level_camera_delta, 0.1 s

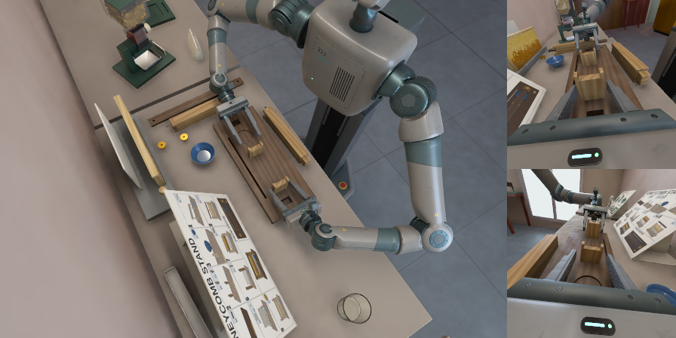R -5 1089 650, 48 26 -84, -87 1 -50, 73. L 116 1100 439, -45 39 80, 87 0 49, 73. Base. Camera 1178, 1 91 42, 100 -1 0

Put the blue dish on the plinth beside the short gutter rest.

R500500500 L504495489500500500500 B500500500
